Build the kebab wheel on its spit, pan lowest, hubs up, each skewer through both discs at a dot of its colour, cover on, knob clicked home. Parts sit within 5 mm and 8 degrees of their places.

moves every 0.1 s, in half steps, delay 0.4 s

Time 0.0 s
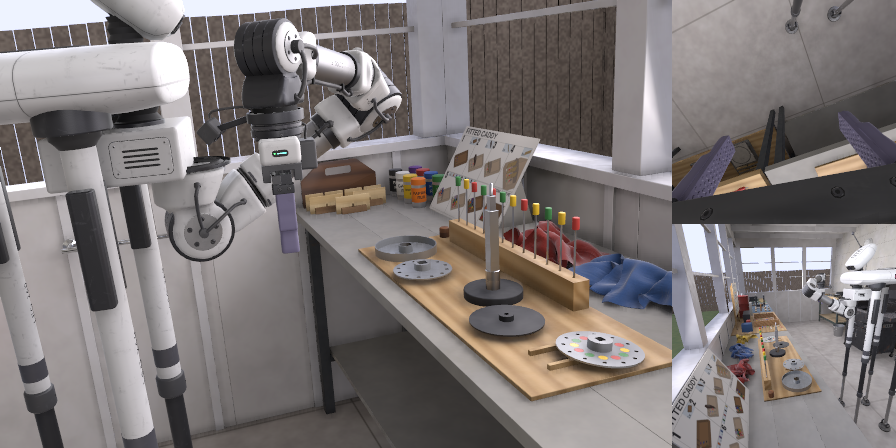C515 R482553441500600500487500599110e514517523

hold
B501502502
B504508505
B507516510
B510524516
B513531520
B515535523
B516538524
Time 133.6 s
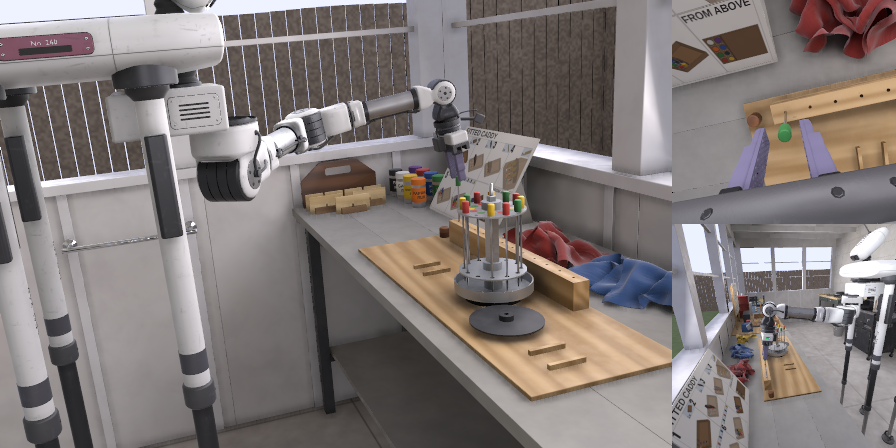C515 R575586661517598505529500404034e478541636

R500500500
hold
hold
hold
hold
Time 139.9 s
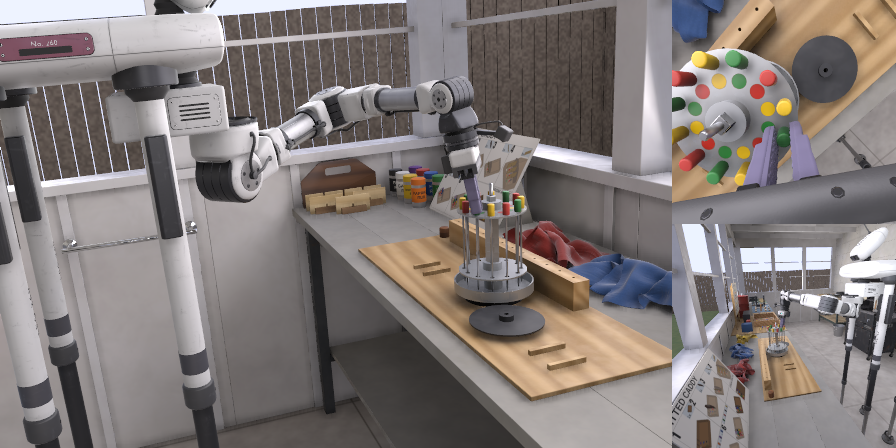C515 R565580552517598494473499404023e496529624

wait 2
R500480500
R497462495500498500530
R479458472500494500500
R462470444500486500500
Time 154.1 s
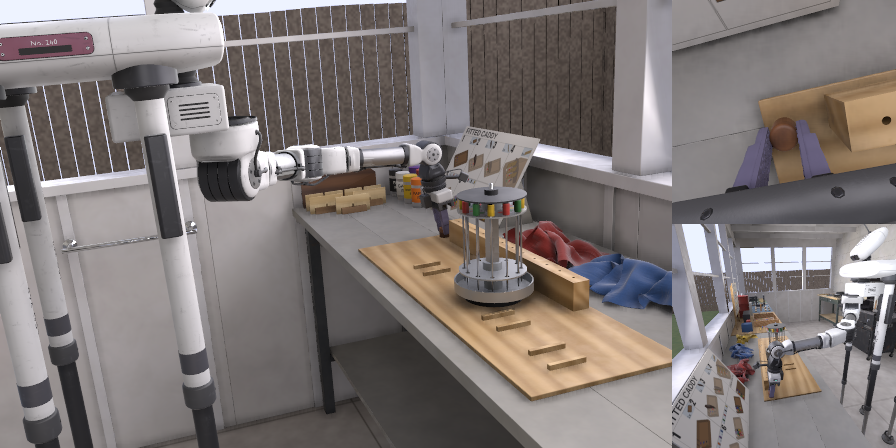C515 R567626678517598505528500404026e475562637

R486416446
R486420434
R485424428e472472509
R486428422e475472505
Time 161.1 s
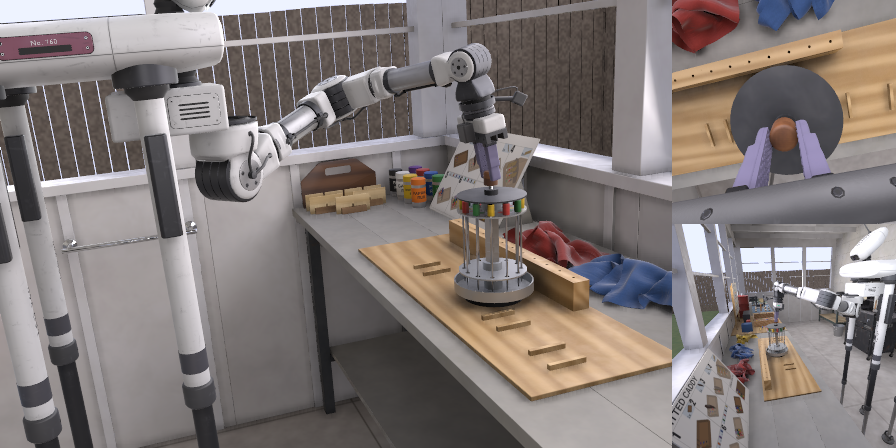C515 R574566563517598505528500404026e499523620

R500520502
R500518502
R500520502
hold
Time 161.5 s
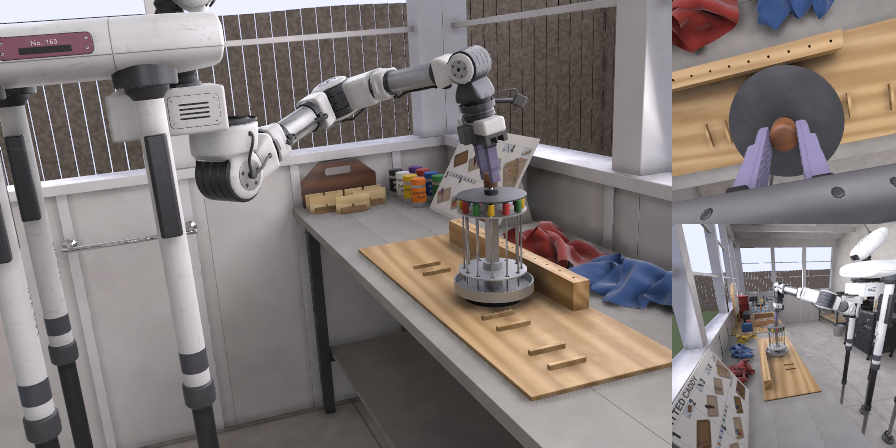C515 R574567563517598505529500404026e499524620

hold
hold
R500510502
R500504502
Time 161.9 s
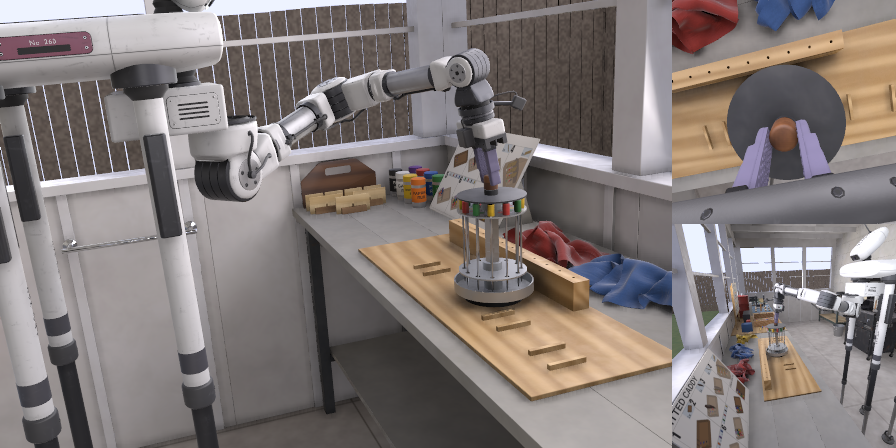C515 R574568563518598505528500404027e498524620

R500498502
R500494502
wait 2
R500496502
R500500502500500500524
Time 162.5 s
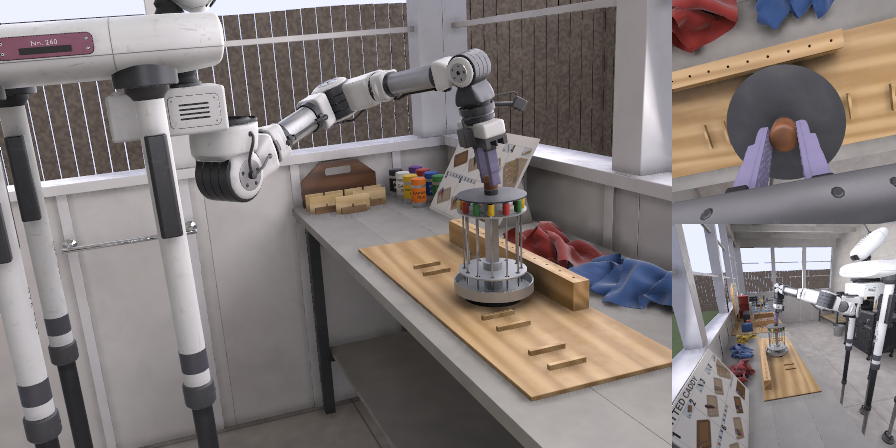C515 R574568563517598505528500404026e498524620

hold
hold
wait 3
R500496498
R500484500
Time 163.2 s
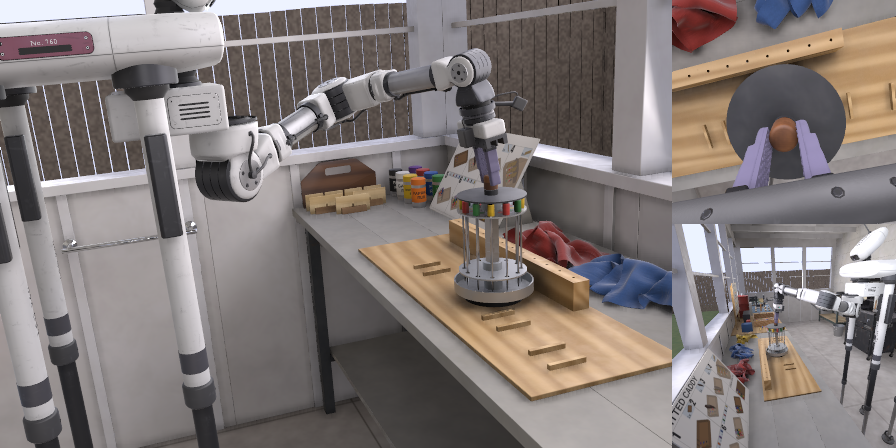C515 R574568563517598505528500404026e498524620

R498468500e501492496
R489446496
R475432491
R459432488
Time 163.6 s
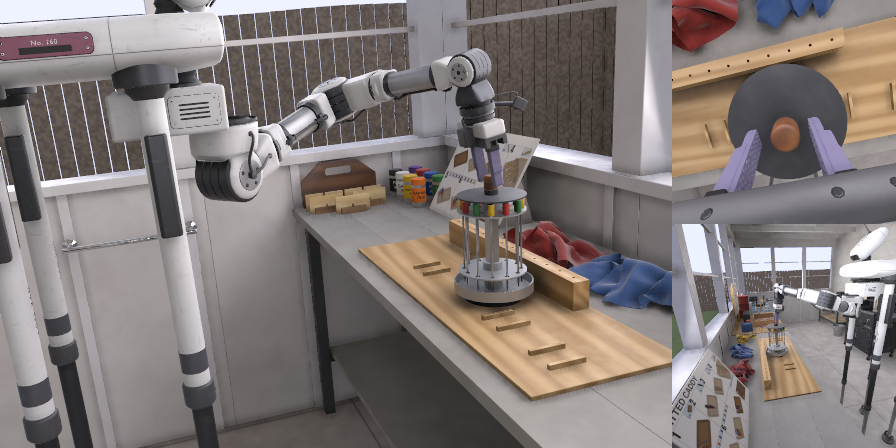C515 R574568564517598505528500404050e498524620

R450442486
R458458488
R471474491
R487488495
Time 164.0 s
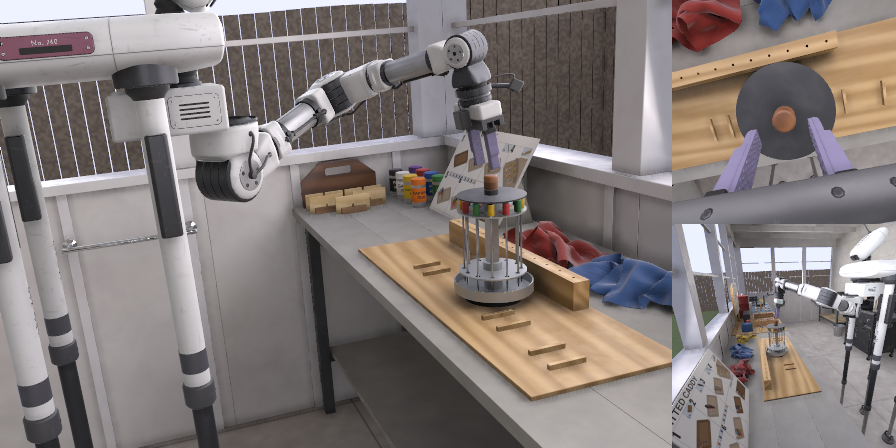C515 R571555562517598505528500404050e496517619

hold
R500500502
hold
hold
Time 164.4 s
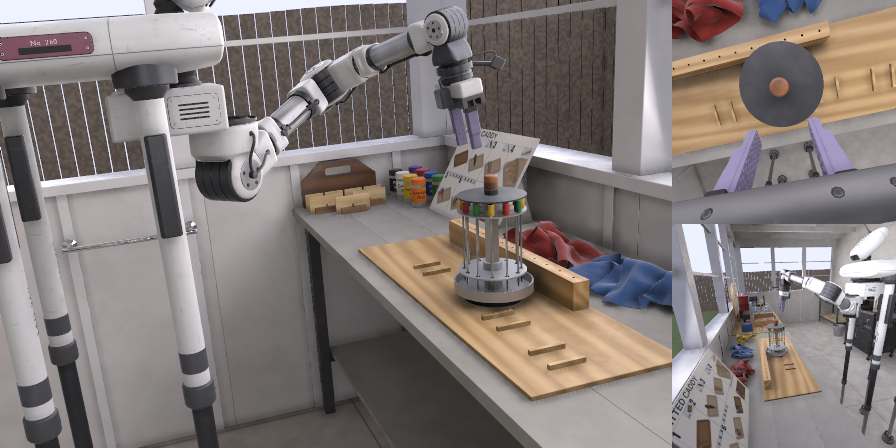C515 R563547560517598505528500404050e493514620

hold
hold
hold
hold
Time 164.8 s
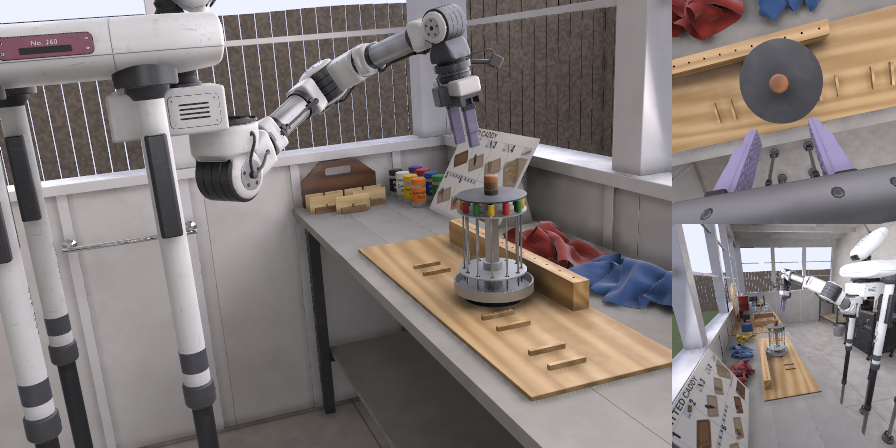C515 R562547560517598505528500404050e493514620

hold
hold
hold
hold
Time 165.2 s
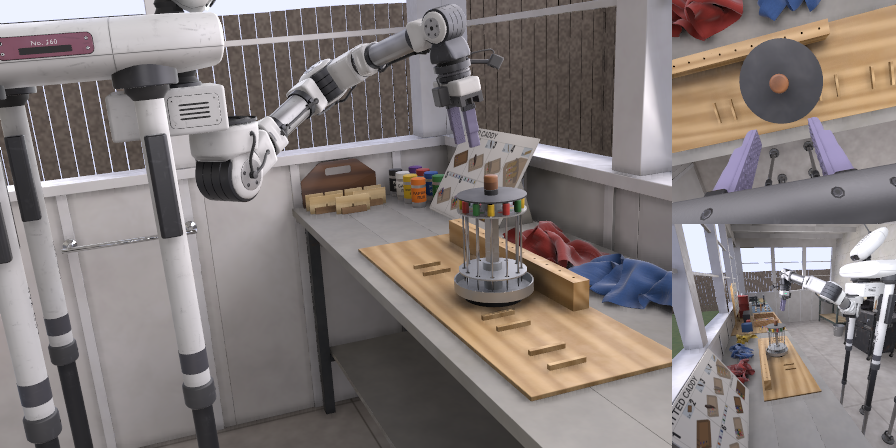C515 R562547560517598505528500404050e493514620

hold
hold
hold
hold
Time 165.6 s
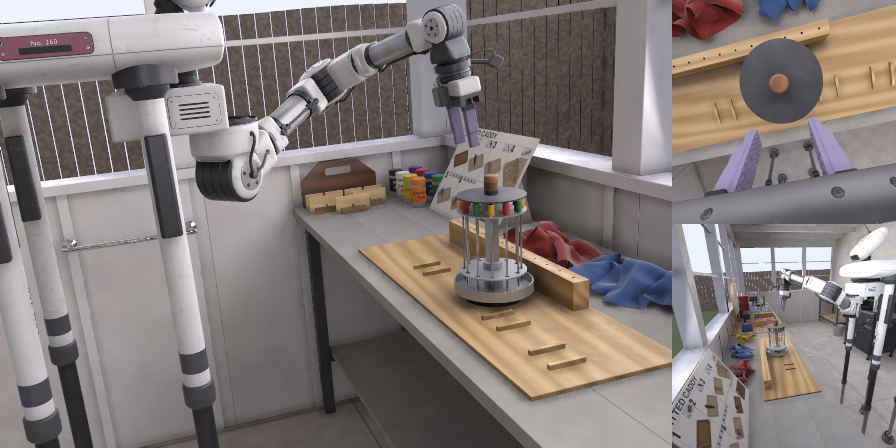C515 R562547560517598505528500404050e493514620

done
